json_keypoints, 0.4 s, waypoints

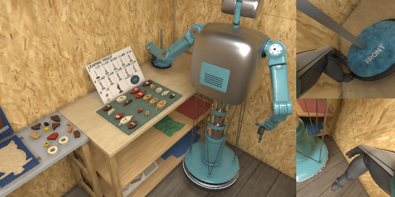R 99 -281 638, -28 3 -96, 91 34 -25, 96, tips 15 -12 123, 21 106 124, 4 106 125. L 182 767 869, -7 21 -98, -95 -30 1, 40, tips 14 -19 124, 22 -73 125, 4 -74 125. Base. Camera -1299 -531 1950, 58 54 -61, 66 -75 -5
{"right": {"points": [132.7, -284.6, 753.2, 47.0, -300.5, 652.4, 152.0, -260.6, 623.5], "thumb": [15.1, -12.0, 123.1], "index": [21.2, 105.6, 124.2], "middle": [4.1, 106.2, 125.3]}, "left": {"points": [190.6, 741.7, 986.5, 153.4, 757.5, 869.6, 210.7, 775.7, 869.2], "thumb": [13.9, -18.6, 124.4], "index": [21.6, -73.3, 125.5], "middle": [4.2, -74.2, 125.1]}, "base": [0.0, 0.0, 0.000]}

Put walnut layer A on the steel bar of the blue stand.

{"right": {"points": [132.9, -285.2, 752.8, 47.1, -301.0, 652.1, 152.2, -261.1, 623.2], "thumb": [15.0, -11.9, 123.1]}, "left": {"points": [186.7, 718.1, 984.6, 148.7, 725.6, 867.4, 199.1, 753.9, 867.1], "thumb": [29.3, -21.3, 123.4], "index": [21.6, -74.3, 125.5], "middle": [4.3, -74.4, 125.2]}, "base": [0.1, -0.1, 0.000]}
